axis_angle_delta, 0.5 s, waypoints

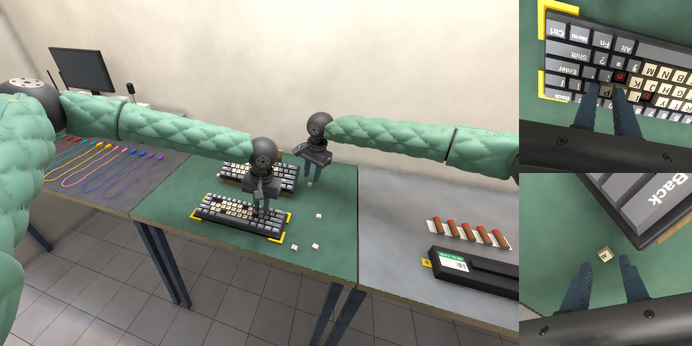R 861 -69 48, 0 0 -100, 64 77 0, 34. L 663 93 47, 0 0 -100, 17 99 0, 19. Camera 151 15 578, 79 13 -60, 16 -99 0

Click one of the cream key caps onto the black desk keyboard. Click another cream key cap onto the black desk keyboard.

right position: 0.0 0.0 -2.9
left position: 0.0 0.1 -0.3; gripper: 0.0
